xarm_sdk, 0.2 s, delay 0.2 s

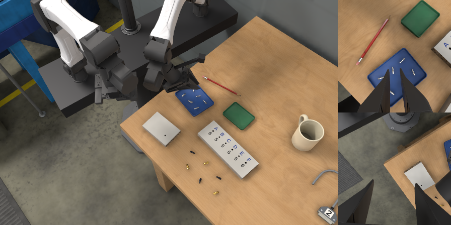R 323 -220 205, -1 0 -100, 48 88 0, 75. L 399 35 89, 31 39 -87, 84 -54 6, 19. Camera 905 -352 1024, -44 22 -87, 55 83 -6
right.set_servo_cartesian([322.9, -220.2, 205.3, -179.8, -0.5, 151.1])
right.set_gripper_position(850)
left.set_servo_cartesian([398.6, 34.6, 89.0, 176.0, -29.5, 59.3])
left.set_gripper_position(215)

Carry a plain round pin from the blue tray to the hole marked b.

left.set_servo_cartesian([401.2, 30.6, 70.6, 180.1, -31.5, 53.6])
